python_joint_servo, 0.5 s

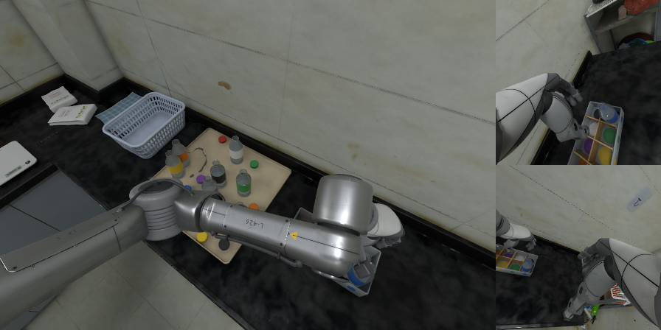R joints 81 56 -44 100 -113 96 -126, 631 -153 1206, 0 0 -100, 100 0 0, 104, tips 9 -10 133, 25 112 135, 7 113 135, -11 113 131. L joints 55 28 -45 93 39 -76 35, 742 55 966, 1 -2 -100, -91 41 -1, 52, tips 13 -17 134, 26 -85 135, 7 -85 135, -11 -44 71. Torso joints 746. Base. Camera 451 71 1470, 33 50 -80, 81 -58 -3
right.servo_j([1.420, 0.985, -0.763, 1.752, -1.971, 1.683, -2.195])
right.gripper.move(0.104)
right.move_thumb(0.009, -0.010, 0.133)
right.move_index(0.025, 0.112, 0.135)
right.move_middle(0.007, 0.113, 0.135)
right.move_ring(-0.011, 0.113, 0.131)
left.servo_j([0.952, 0.496, -0.784, 1.628, 0.684, -1.319, 0.619])
left.gripper.move(0.052)
left.move_thumb(0.013, -0.017, 0.134)
left.move_index(0.026, -0.085, 0.135)
left.move_middle(0.007, -0.085, 0.135)
left.move_ring(-0.011, -0.044, 0.071)
torso.move(0.746)
base.move(0.000, 0.000, 0.000)

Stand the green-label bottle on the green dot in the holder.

left.servo_j([0.843, 0.718, -0.655, 1.803, 0.803, -1.361, 0.553])
left.move_ring(-0.011, -0.044, 0.072)
